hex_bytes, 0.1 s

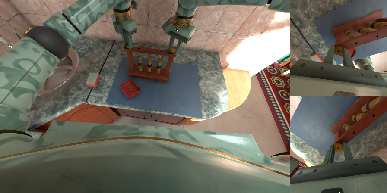R 144 339 427, -1 100 0, -75 -1 66, 26. L -90 336 468, 0 100 0, 72 0 -70, 26. Base. Camera 562, 0 90 44, 100 0 0

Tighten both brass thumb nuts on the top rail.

800800800800800800FF4800800800800800800FF4800800800
